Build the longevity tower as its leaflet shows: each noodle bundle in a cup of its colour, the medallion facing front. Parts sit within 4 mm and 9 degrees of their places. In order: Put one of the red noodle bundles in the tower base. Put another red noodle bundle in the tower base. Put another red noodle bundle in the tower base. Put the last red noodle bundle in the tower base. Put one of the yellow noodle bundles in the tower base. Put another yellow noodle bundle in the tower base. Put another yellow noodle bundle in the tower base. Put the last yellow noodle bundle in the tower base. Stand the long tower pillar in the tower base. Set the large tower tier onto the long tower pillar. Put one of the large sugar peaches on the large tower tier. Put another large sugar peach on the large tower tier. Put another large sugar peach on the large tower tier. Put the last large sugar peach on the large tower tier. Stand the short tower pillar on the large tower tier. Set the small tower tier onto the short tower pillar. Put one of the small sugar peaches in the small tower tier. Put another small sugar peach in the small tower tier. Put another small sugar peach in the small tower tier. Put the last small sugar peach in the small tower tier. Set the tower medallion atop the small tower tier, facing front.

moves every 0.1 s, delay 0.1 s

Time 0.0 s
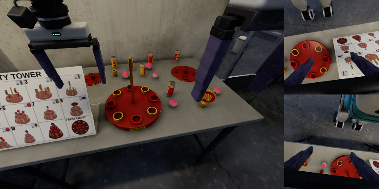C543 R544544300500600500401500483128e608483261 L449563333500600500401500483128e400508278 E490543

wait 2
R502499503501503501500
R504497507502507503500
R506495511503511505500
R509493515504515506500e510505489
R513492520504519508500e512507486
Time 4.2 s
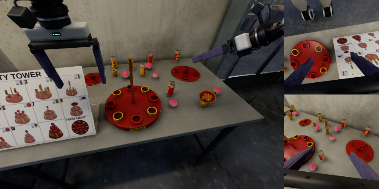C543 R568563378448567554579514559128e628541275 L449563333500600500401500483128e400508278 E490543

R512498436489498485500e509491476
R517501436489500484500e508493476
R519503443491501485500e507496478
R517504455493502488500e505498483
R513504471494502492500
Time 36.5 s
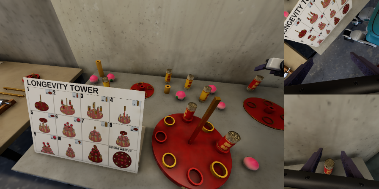C543 R677592400535559573590500456063e622549283 L413545278500600500564500423128e369509226 E490543

hold
R501502500500501500500
R501512499
R500523499
R500529500
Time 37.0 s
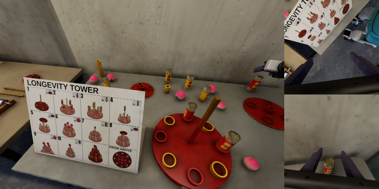C543 R677596400536559572589500455063e622550283 L413545278500600500564500423128e369509226 E490543

R499531501
R500526500
R500519500500500500460
R500510499500500500460
R500504500500500500460
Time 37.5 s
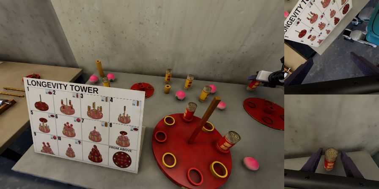C543 R677610400536559573590500456061e619556286 L413545278500600500564500423128e369509226 E490543

R501501500500500500460
R500501500499500500465
hold
hold
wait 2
R499488500500498501500
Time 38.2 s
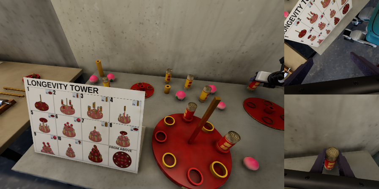C543 R677610400536559572590499456035e618556287 L413545278500600500564500423128e369509226 E490543

R496475500500495501500
R488465500500489500500
R478463500501484500500
R468468500501482500500
R459476500500481500500
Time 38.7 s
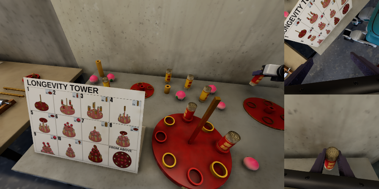C543 R672597400525559577595500470035e623551281 L413545278500600500564500423128e369509226 E490543

R454484499500481500500
R452489498500481500500
R451493498500481501500
R451497498500481501500
R451498498500481500500
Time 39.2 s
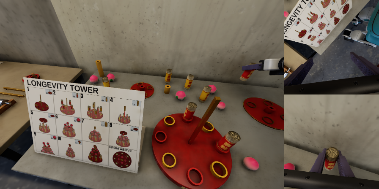C543 R647588400496559581600500505035e628549274 L413545278500600500564500423128e369509226 E490543

R451500497500481500500
R450500497500481501500
R451500497500481501500
R452499496500481500500
R451499496500481500500
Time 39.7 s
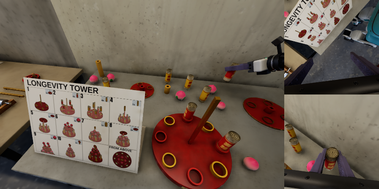C543 R620588399468559574592500540035e627551275 L413545278500600500564500423128e369509226 E490543

R452499494500482500500
R453500493500482500500
R453500490500481500500e492501511
R454500487500481501500
R455499483500482501500
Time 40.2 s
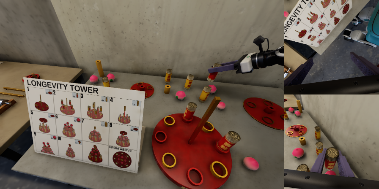C543 R593588395444559558572499570035e623553281 L413545278500600500564500423128e369509226 E490543

R456499480500482500500
R458500477500481500500
R459500475500481500500
R462500472500482500500
R464500468500482500500
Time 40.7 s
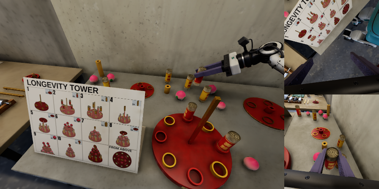C543 R569587384427559535543499590035e619555285 L413545278500600500564500423128e369509226 E490543

R466500465500481500500
R468500464500481500500
R471500462500481501500
R473500461499481501500
R474500460499481500500
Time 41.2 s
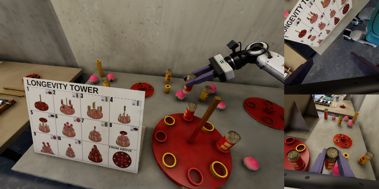C543 R550588364419559508508499600035e618556286 L413545278500600500564500423128e369509226 E490543

R474500460500481500500
R474500460500482500500
R475500459500482500500
R476500460500481500500
R476500460500481500500
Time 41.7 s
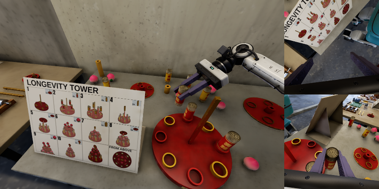C543 R535588342422559479473499596035e616558287 L413545278500600500564500423128e369509226 E490543

R476500460500482500500
R477500461499482500500e489503510
R477501461499481500500e487502512
R477502462500482500500e485506512
R480504467500484500500e484508511
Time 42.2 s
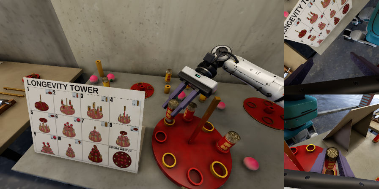C543 R522588320435559452441499580035e611561293 L413545278500600500564500423128e369509226 E490543

R484506473500487500500
R490508482500491501500
R495510490500495500500
R498507496500498500500
hold
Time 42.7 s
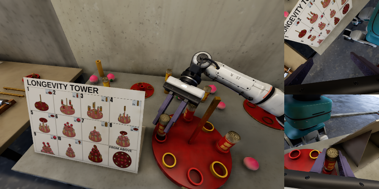C543 R514592307446559440425499566035e604565297 L413545278500600500564500423128e369509226 E490543

hold
hold
hold
R501505500
R501511499499500499500
R501512499
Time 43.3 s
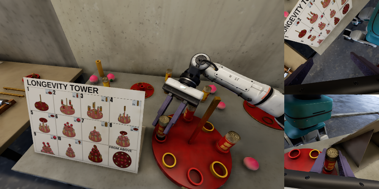C543 R514594307447559439424499566035e604565297 L413545278500600500564500423128e369509226 E490543

R500511499500500500500
R500511500
R500511500
R500509500
R500506500
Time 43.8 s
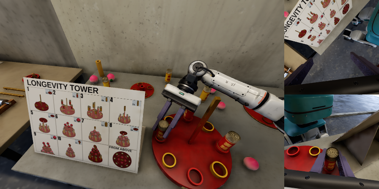C543 R514600306447559439425500566035e604568296 L413545278500600500564500423128e369509226 E490543

R500503500
hold
hold
R500501500500500500517
hold
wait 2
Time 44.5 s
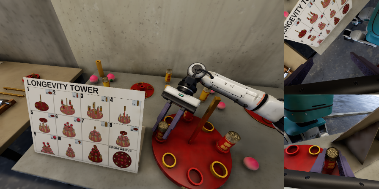C543 R514602307447559439424500566041e604568296 L413545278500600500564500423128e369509226 E490543

hold
hold
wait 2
R500488501500501500500
R499473502500502500500
R499461508500507500500
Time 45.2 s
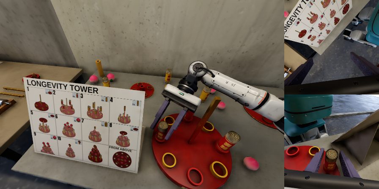C543 R514598307446559440425500566052e604567296 L413545278500600500564500423128e369509226 E490543

R499454515500513500500
R499453523500516500500
R499455530500516500500
R500459536500515501500
R501463540500515501500e498481507
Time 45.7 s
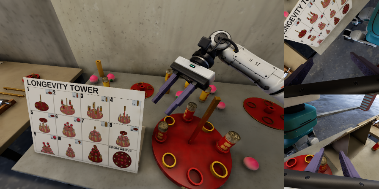C543 R514573319433559456445500583052e608558296 L413545278500600500564500423128e369509226 E490543

R501465543500515500500
R502466544500516500500
R505465541500516500500
R510463537500516500500
R516459528501516500500
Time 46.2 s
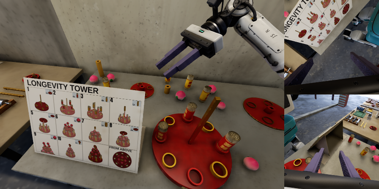C543 R516553342423559477471500596052e605548301 L413545278500600500564500423128e369509226 E490543

R522457517501515501500
R528458504500516500500
R531461494500516500500
R532464485500515500500
R532467479500515500500
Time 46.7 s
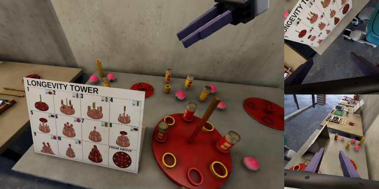C543 R531531346419559502502500600052e612539295 L413545278500600500564500423128e369509226 E490543

R533469476500515500500
R533471476500514500500
R530475478500513500500
R525481482500511500500
R517494487500507500500
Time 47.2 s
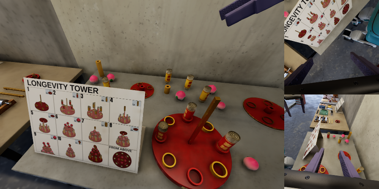C543 R548515333423559525530499596052e625534279 L413545278500600500564500423128e369509226 E490543

R510504492499503500500
R504505497499501500500
hold
hold
hold
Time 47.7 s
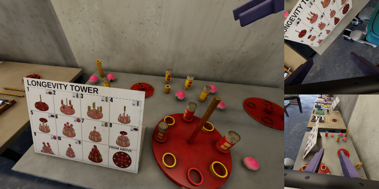C543 R552515330424559528535500594052e629534272 L413545278500600500564500423128e369509226 E490543

hold
B494500496
B482500489
B469500482
B458501476
R502499498 B449502471
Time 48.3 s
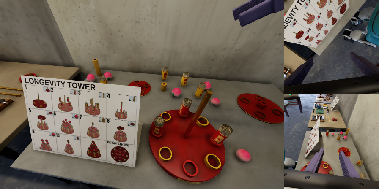C543 R552515330424559528534500594052e629534272 L413545278500600500564500423128e369509226 E490543

L500500500 B443502468
B439502466
B439502464
B441502465
B445501468
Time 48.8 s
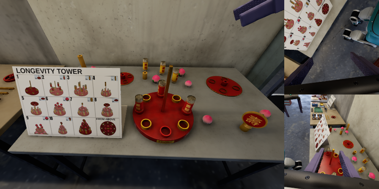C543 R552515330424559528534500594052e629534273 L413545278500600500564500423128e368509226 E490543

B452501472
B461501477
B472501484
R498501502 L499501501 B484500491
B495500498
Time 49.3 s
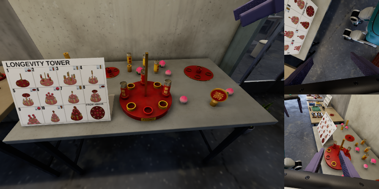C543 R552515330424559528534499594052e629535273 L413545278500600500564500423128e369509227 E490543

B501500507
B502500518
B502500528
R499499499 B502500537
L499500499 B503500546
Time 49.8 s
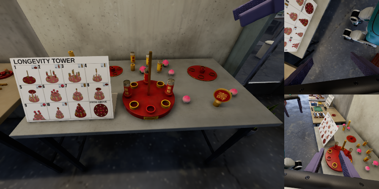C543 R552515330424559528534500594052e629534273 L413545278500600500564500423128e368509226 E490543

R499500501 B503500554
B504500560
B504500566
B505501571
R499500500 B505501575
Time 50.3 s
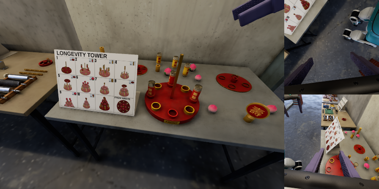C543 R552515330424559528534500594052e628534273 L413545278500600500564500423128e368510226 E490543

B505500577
B505500577
B505500576
B505501575
B505501572
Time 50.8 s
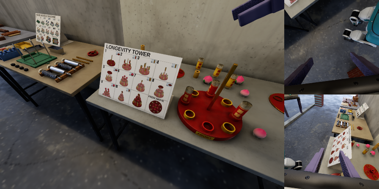C543 R551515330424559528534500594052e628534273 L413545278500600500564500423128e368510226 E490543

B505500568
B504500562
B504500555
B503500547
R501500500 B503500539
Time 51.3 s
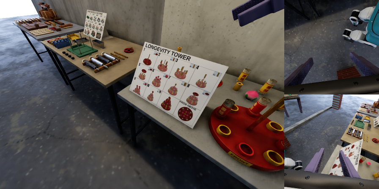C543 R551515330424559528534500594052e628534273 L413545278500600500564500423128e368510226 E490543

B502500530
B501500520
B500500510
R501500499 L501500501 B502500499
B507500489
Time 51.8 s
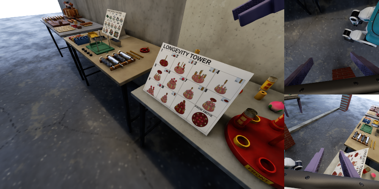C543 R552515330424559528534500594052e629534273 L413545278500600500564500423128e369510226 E490543

B514500478
R501501501 B521500468
B527499458
L501500501 B533498449
R501500501 B538498442
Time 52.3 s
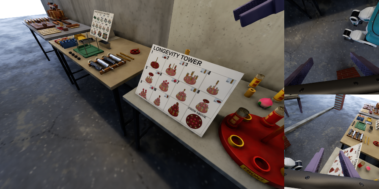C543 R552515330424559528534500594052e629534272 L413545278500600500564500423128e369509226 E490543

B542498435
L500500501 B545497430
R501500500500501500500 B547497426
B548496424
B548496424
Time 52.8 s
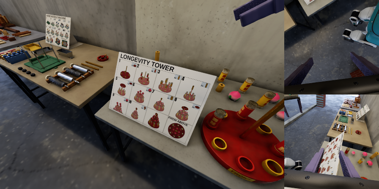C543 R552515330424559529535500594052e629534272 L413545278500600500564500423128e369509226 E490543

B548497425
B546497427
B544497431
B541497436
B536498443
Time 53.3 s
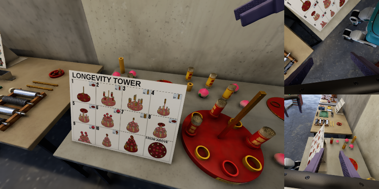C543 R552515330424559529535500594052e629534272 L413545278500600500564500423128e369509226 E490543

B531499451
B525499460
R499500499 B519499470
R499500499500499500500 L500500499 B513500480
B506500490
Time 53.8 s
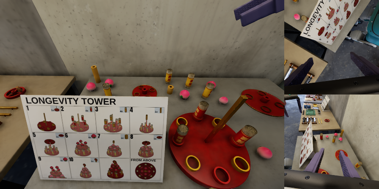C543 R552515330424559529535500594052e629534272 L413545278500600500564500423128e369509226 E490543

R499499500 L499500498
hold
R500500500
hold
hold
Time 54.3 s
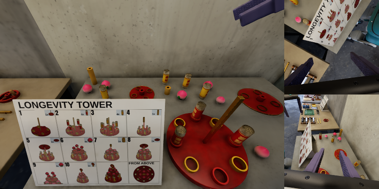C543 R552515330424559528534500594052e629534273 L413545278500600500564500423128e369509226 E490543

hold
E496500
E476499
E448497
E425495
E422495
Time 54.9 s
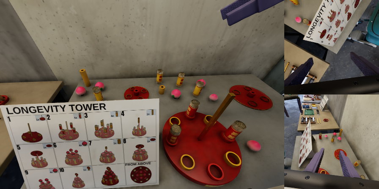C543 R543515335422559521526500597052e625534284 L409545270500600500570500429128e370509214 E485543

E442496
hold
hold
hold
hold
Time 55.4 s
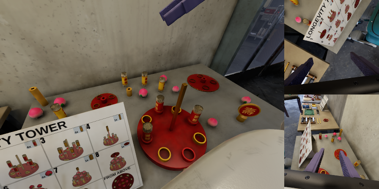C542 R513515343419559498497500600052e605535318 L403545243500600500588500452128e381510179 E468542

hold
hold
R503491501 L500489503501501500500
R508486504 L499480509502502499500
R520502511 L496487528504506497500
R532523518 L494498547506509496460
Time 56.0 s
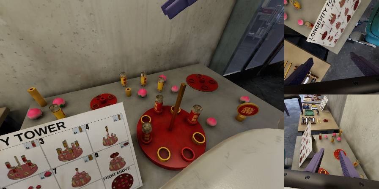C542 R515512344419559498497499600052e603534320 L402540246501600503586500450128e381508180 E468542

R537533520 L493505555508511495460e499493526
R537535519 L493507555509512494460e498496525
R536534518 L492509554509511494500e497499528
R535535519 L493512554509511494460e497502530
R536536519 L494517553508511494471e497507530
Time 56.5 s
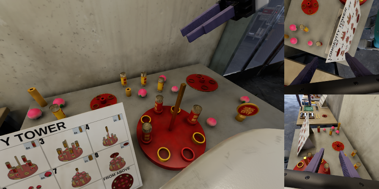C542 R535531355419558498497500600052e617537305 L399543276514598514574499432081e381504195 E468542

R536535519 L495523549508511493500e496511529
R536535518 L496532543508511493500e495516524
R535536518 L496539536507511493500
R534536518 L498545528507511492500
R533536518500501499500 L499549521507511492500
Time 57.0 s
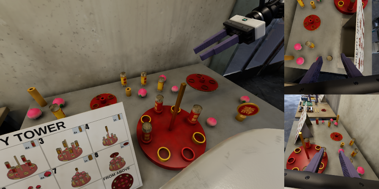C542 R555550365419558497497500600052e621535297 L397559299532592521557499418063e379511210 E468542

R529533515 L500551512506511492500
R523529512 L502550506505510492500e494527504
R515524508 L502545503504509492500e496524504
R507518504 L502538500504508493500e497521503
R502510501 L501529499503505496500e498516502
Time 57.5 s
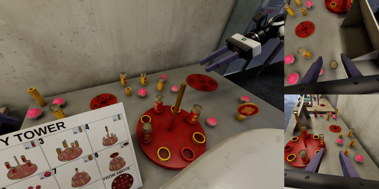C542 R568566372419559498497500600052e620536298 L397586304550584521539500408063e375527215 E468542

L500520500501502498500
L500510500500501499500
hold
hold
hold
hold
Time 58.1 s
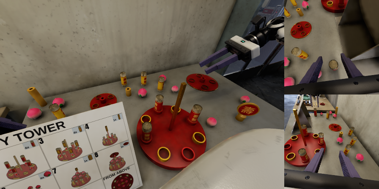C542 R568568372419559498497500600052e620536298 L397593304554582520536500407063e375531217 E468542

L500512500
L500525500
L499533500
L499533500
L500528500
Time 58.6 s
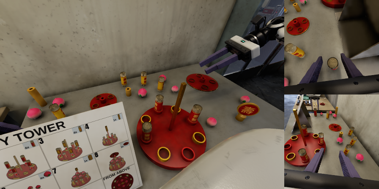C542 R568567372419559498497500600052e621536298 L397604304554582520536500407063e375535217 E468542

L500520500501500501460
L500511500500500501460
L500504500500500500460
L500501500
L500500500500500500460
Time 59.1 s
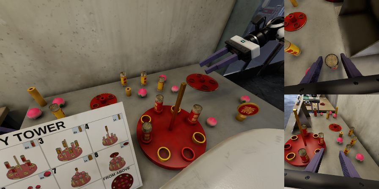C542 R568568372419559498497500600052e620536298 L397612304554582521536500407050e375540218 E468542

L500500500500500500460
hold
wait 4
Re501500500 Le500508498
Le500515496
Le500516497
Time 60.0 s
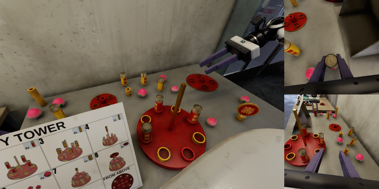C542 R568568372419559498497500600052e621537298 L397613304554582521535500406035e374542218 E468542

Le500515498
Re500500500 Le501517497
Le502518498
Le503518498
L500494500
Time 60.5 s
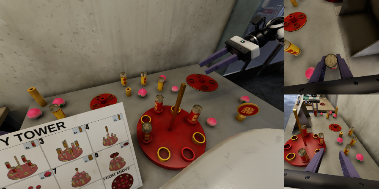C542 R568568372419559498497500600052e621536298 L397613304554582521536500407035e375551216 E468542

L501481501
L506469503
L514460507500501500500
L523459512500502500500
L531465517500503500500
